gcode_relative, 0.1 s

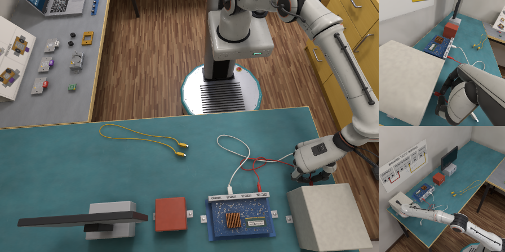R 829 154 45, 30 22 -93, -5 -97 -24, 0, tips 24 54 155, 26 78 157, 9 64 89, -14 61 80, -31 60 72. Base. Camera 961 -253 841, -44 -1 -90, 7 100 -4

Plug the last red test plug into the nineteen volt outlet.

G91 G1 X1.2 Y-0.1 Z0.0
